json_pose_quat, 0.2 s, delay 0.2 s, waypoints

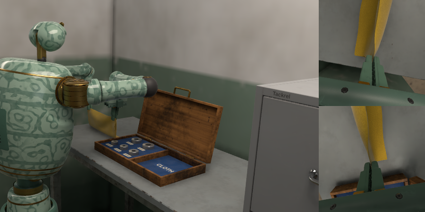R 479 -42 958, 5 18 -98, 98 -20 2, 3. L 532 210 958, -3 -17 -99, -98 21 -1, 3. Base. Camera -852 -1384 1474, 77 60 -23, 63 -78 5
{"right": {"position": [0.479, -0.042, 0.958], "rotation": [0.052, -0.772, -0.628, -0.078], "gripper": 0.003}, "left": {"position": [0.532, 0.210, 0.958], "rotation": [0.063, 0.625, -0.776, 0.058], "gripper": 0.003}, "base": [0.000, 0.000, 0.000]}

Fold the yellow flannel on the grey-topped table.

{"right": {"position": [0.403, -0.027, 0.888], "rotation": [0.052, -0.775, -0.625, -0.078], "gripper": 0.004}, "left": {"position": [0.455, 0.225, 0.878], "rotation": [0.068, 0.622, -0.778, 0.057], "gripper": 0.005}}
